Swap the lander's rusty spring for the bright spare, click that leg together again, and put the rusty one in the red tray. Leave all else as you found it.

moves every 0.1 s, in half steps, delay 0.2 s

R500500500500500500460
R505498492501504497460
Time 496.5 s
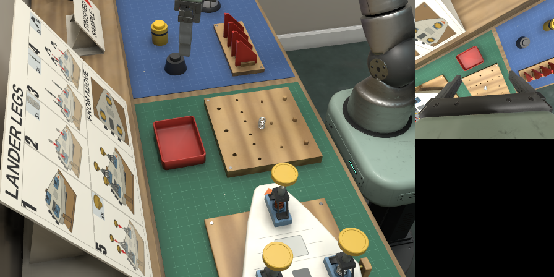C547 R490647452493600495514506599110e565595510

R511496484500510493460
R524492466499520487470
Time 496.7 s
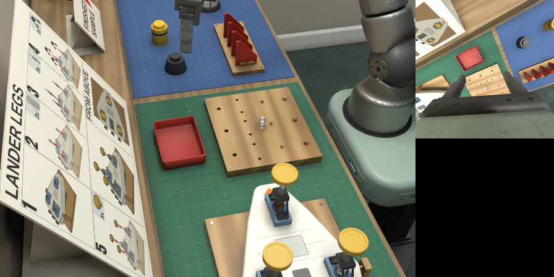C547 R490646451494600495515505599070e565595509

R538486448496532479500
R547482432493538474500
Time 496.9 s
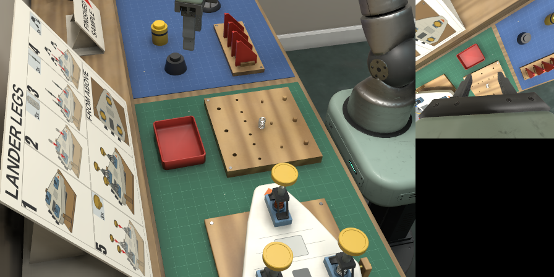C547 R493646448499600495522505597040e564594506

R551482427489542471500
R552488425486544471500
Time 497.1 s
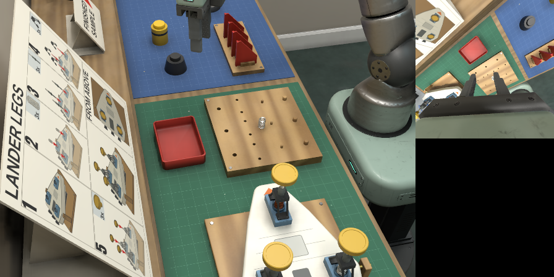C547 R498644440507599492537505593040e563593502

R550494421485544472500
R550504421483542473500
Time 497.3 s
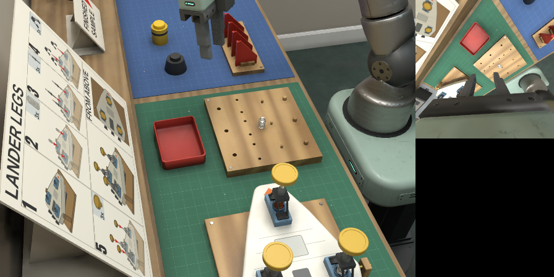C547 R504642432516597485553504585040e563592499

R550514421481542474500
R547526421479544478500
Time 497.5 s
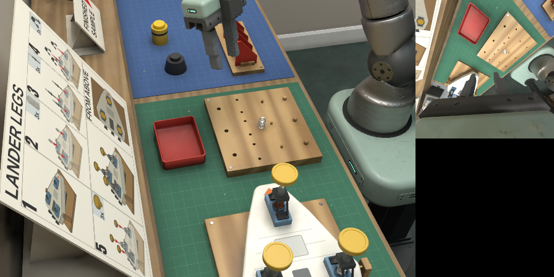C547 R509642423523594476566503575040e563592497

R546536419475544480500
R544544420474542481500
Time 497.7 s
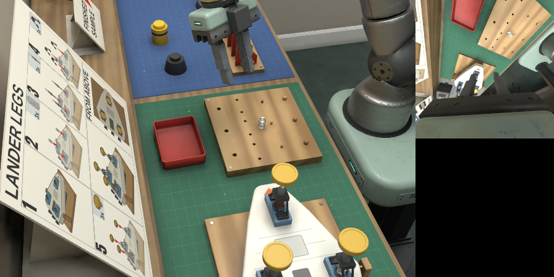C547 R514645414526590465578502562040e565591497

R542552421473542484500
R539552423474540488500
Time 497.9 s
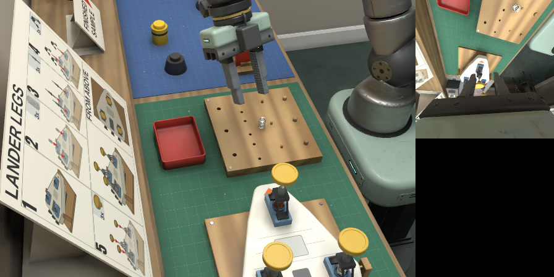C547 R519650405526584452588501548040e567590497

R535550428473538491500
R526544443480528494500
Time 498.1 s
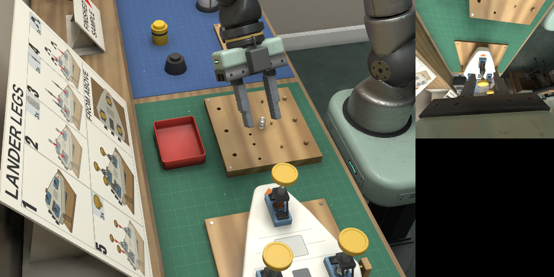C547 R524656396522577440594500534040e569590498

R515532464
R506520480
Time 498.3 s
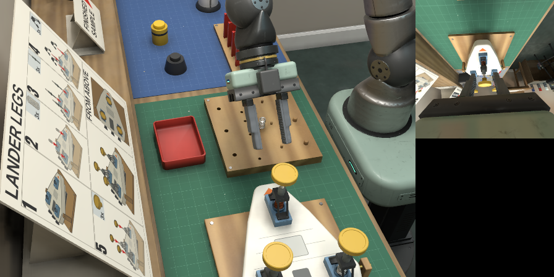C547 R527661390516572432597499523040e568590499

R503508493498502501500
hold
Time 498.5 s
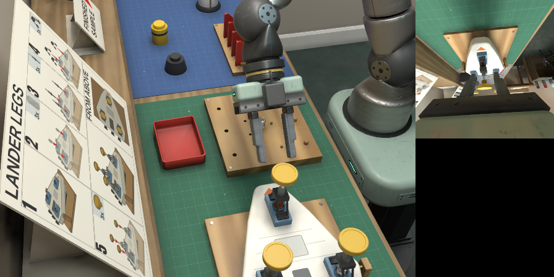C547 R528663387516571431598499522040e566590498

R498500501
hold
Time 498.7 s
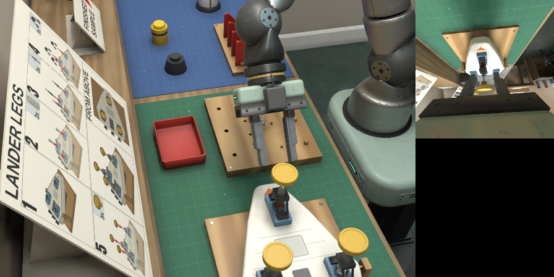C547 R528663387515571431598500521040e567590498

hold
R498506497
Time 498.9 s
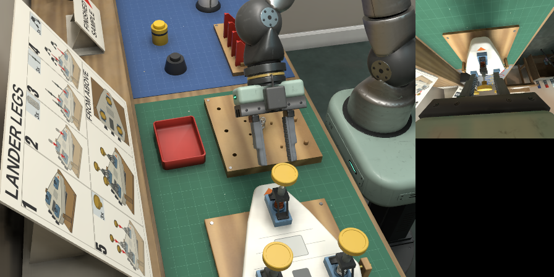C547 R528663387515571431598500521040e566590498

R495514489
R497528476
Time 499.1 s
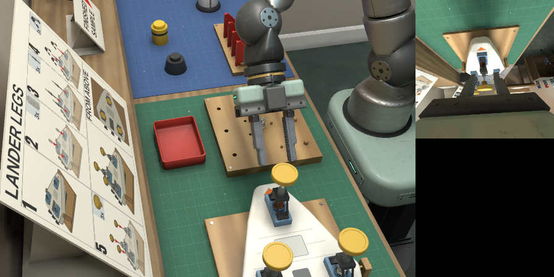C547 R528664387515571431598500521040e566591498

R504542462
R509542461
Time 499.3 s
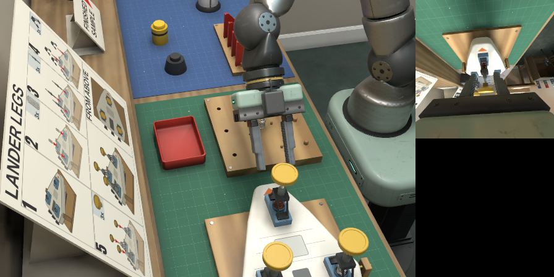C547 R527667384515571431598500521040e563592496

R506528472
R503514486
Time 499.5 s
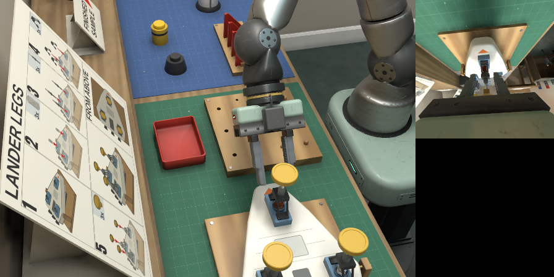C547 R528672379515571431598500521040e559593493

R501506494
hold
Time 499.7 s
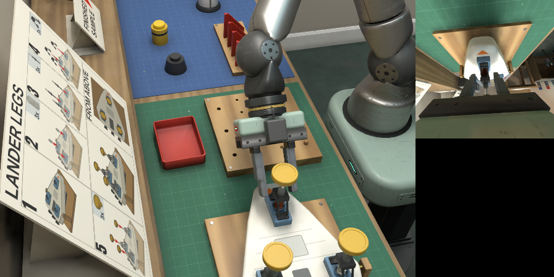C547 R528673378515571431598500521040e557593491

hold
R500500500500500500460
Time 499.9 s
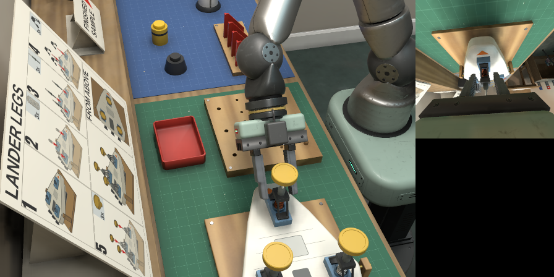C547 R529674378515571431598500521040e557593491

hold
hold
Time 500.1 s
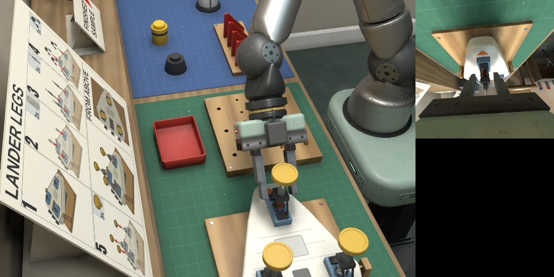C547 R529674378515571431598500521023e557593491

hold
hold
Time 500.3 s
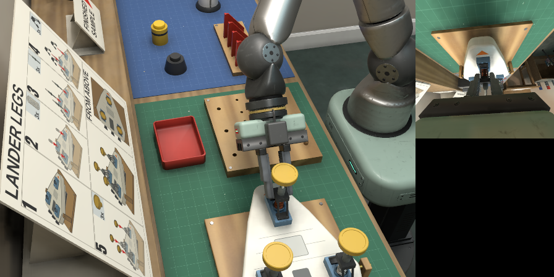C547 R529674378515571431598500521021e557593491

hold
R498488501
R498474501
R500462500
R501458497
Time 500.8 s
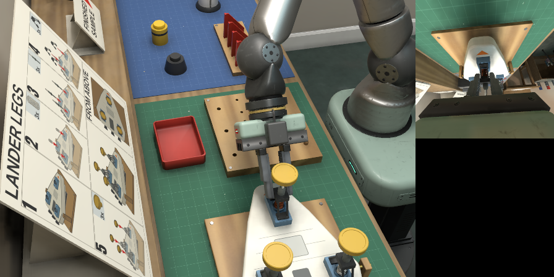C547 R528672378515571431598500521022e559593491

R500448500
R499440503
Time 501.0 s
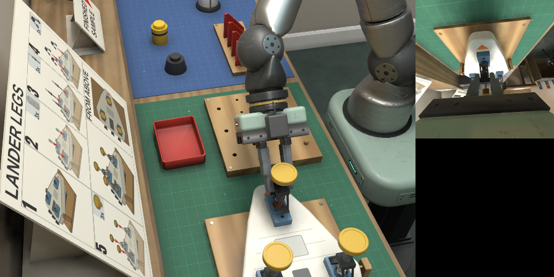C547 R529667378515571431598500521022e561591491

R500438507500502500500
R495442515500506500500
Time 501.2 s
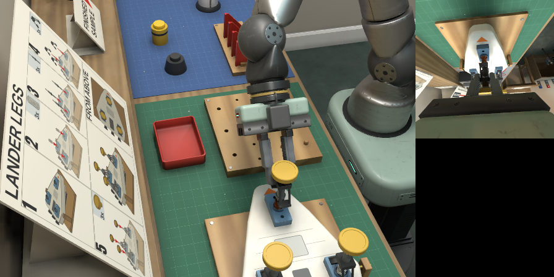C547 R528661378515571431598500521021e565589491

R486470535500514500500
R479504556499522498500
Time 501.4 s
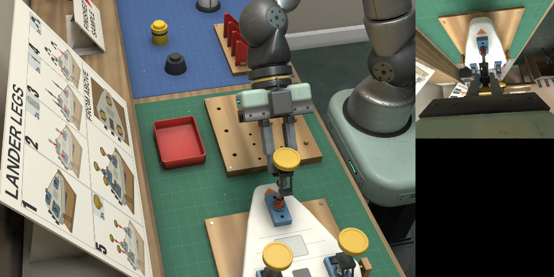C547 R528654379514571431598500520021e570588492

R473526574499530498500
R470536583500534500500e549498544
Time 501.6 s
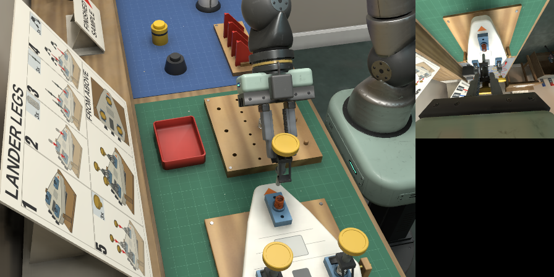C547 R526652384509571430599500513021e575587496

R470540588500534500500e550500542
R469540589500534500500
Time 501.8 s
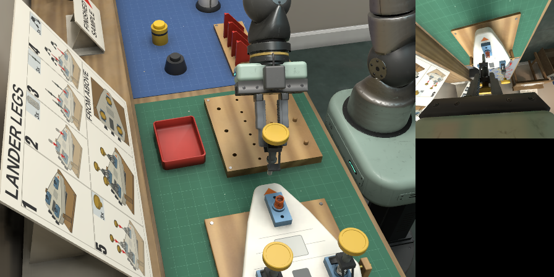C547 R523656392501571429600500501021e580587501

R469540589500536500500
R471544585502534499500
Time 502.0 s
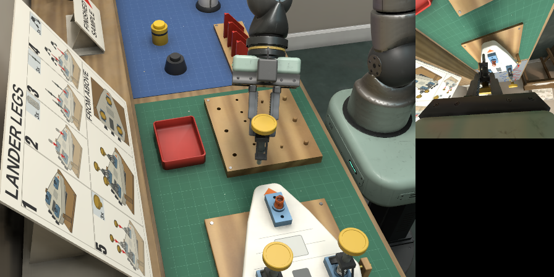C547 R520660402491570429599500487021e585587506

R475552573503528501500
R482560554501522502500
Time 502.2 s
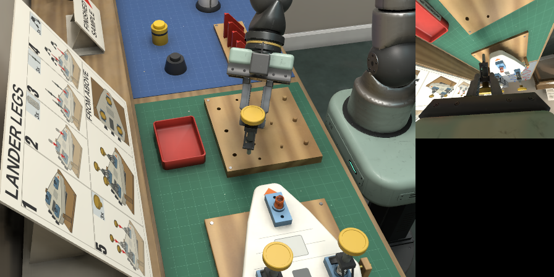C547 R516665412482570431596499474021e589588510

R490552530500512500500
R495536510
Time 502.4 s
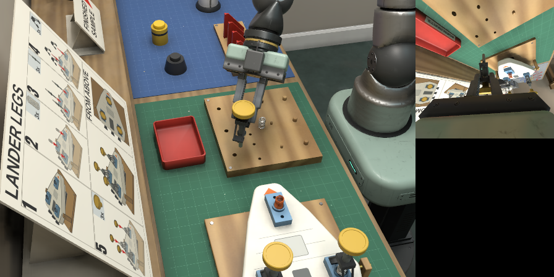C547 R513673421473570434593500463021e589589512

R498520501
hold
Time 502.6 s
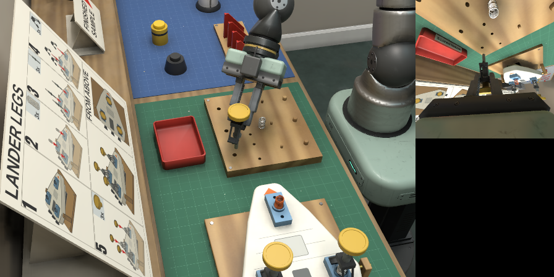C547 R513677422473570434592500461021e587590513

hold
hold
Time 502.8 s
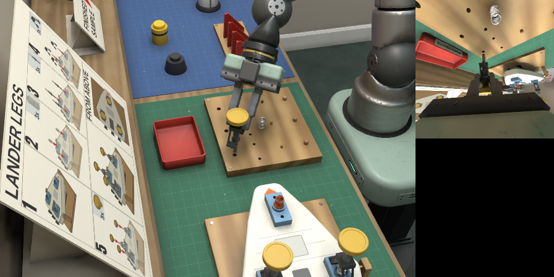C547 R513678422473571435592500461021e586590513

R500506500500502500500
R500514500
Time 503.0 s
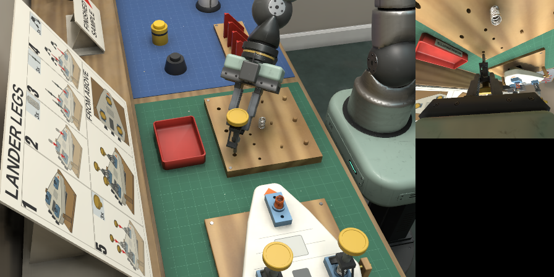C547 R513678422473571435592500461021e586590513

R500522500
R500526500
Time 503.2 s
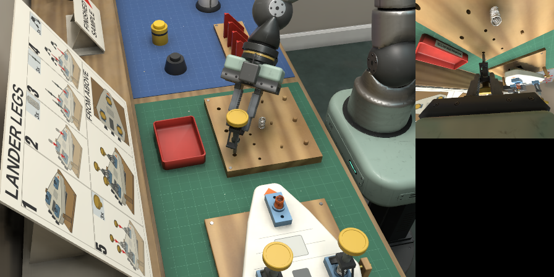C547 R513679422472571435592500461021e585591513

R502528499
R502528499
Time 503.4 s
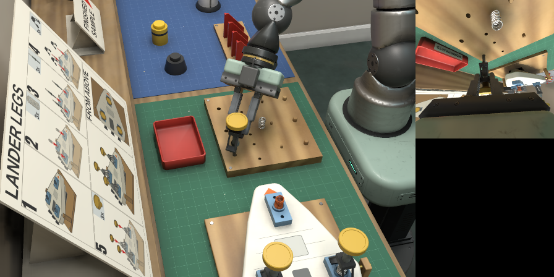C547 R513682422472571435592500461021e583592514

R500524500
R501518502
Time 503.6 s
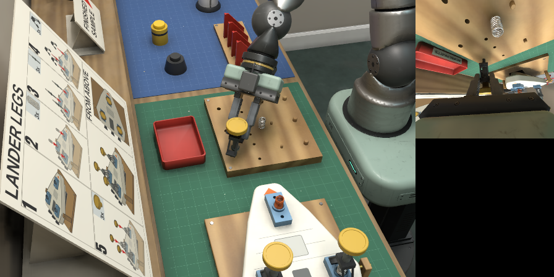C547 R513685422472571435592500461021e580593515

hold
R500502500
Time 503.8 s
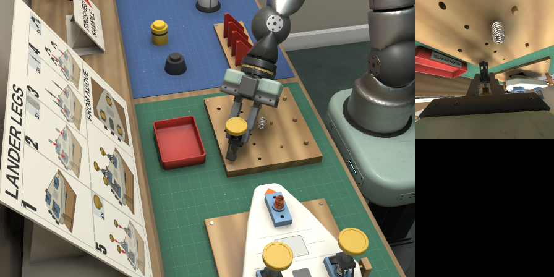C547 R513687422472571435592500461021e578593516

hold
hold
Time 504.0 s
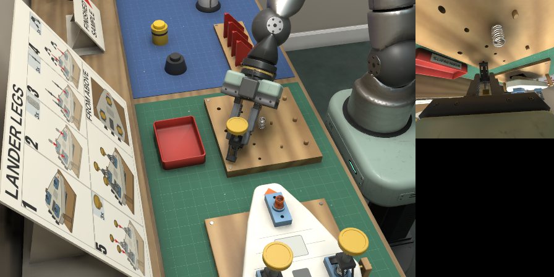C547 R513688422472571435592500461021e578593516

hold
hold
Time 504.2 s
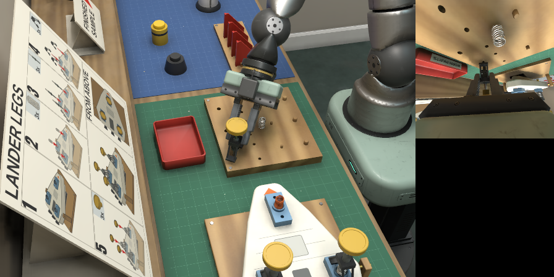C547 R513688422472571435592500461021e578593516

R500500500500500500519
hold
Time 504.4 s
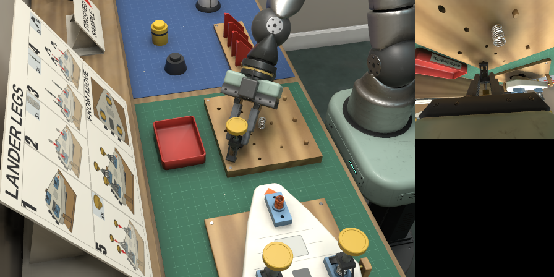C547 R513688422472571435592500461024e578593516

hold
hold
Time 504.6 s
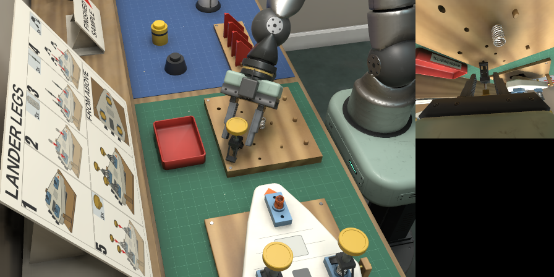C547 R513688422472571435592500461040e578593516

R501498502
R504490510
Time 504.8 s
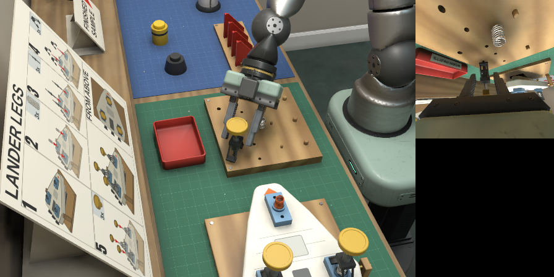C547 R513688422472571435592500461040e578593516

R507480519
R515462535
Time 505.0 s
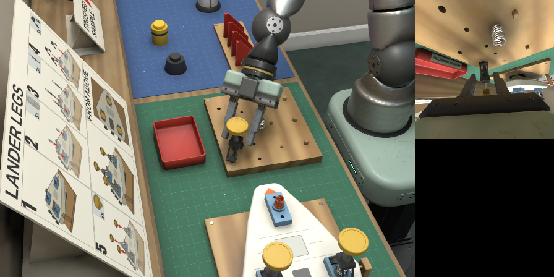C547 R513687423472571435592500461040e579593516

R521444548e593490512
R527434542500498500500
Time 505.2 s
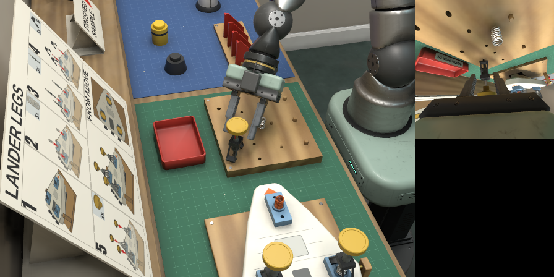C547 R515683426472571435592500461040e586592518

R529434520500496500500
R528444480502494499500
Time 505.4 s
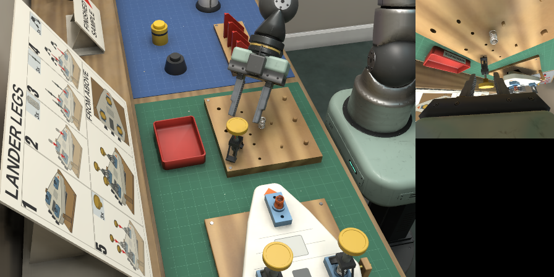C547 R518675431472571435592500461040e597591518

R526456443502492499500
R521468418502490499500
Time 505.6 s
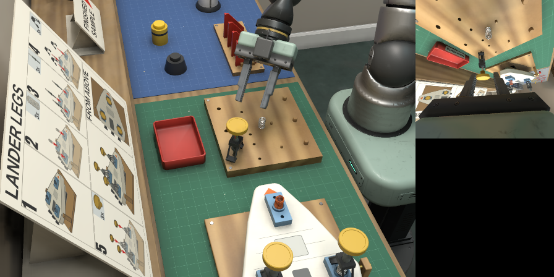C547 R521669430474571435593500463040e603591517

R522474408502490499500e477476446
R520482400502490499500e474476436
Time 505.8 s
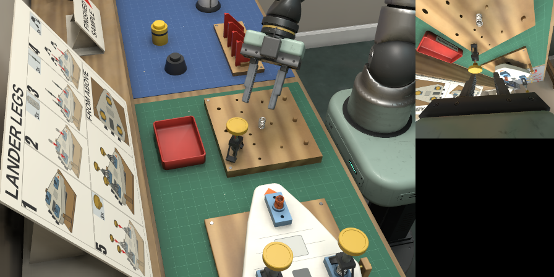C547 R524665421476572435594500466040e602589513

R522490401502490499500e470480434
R521494402502490499500e472480430
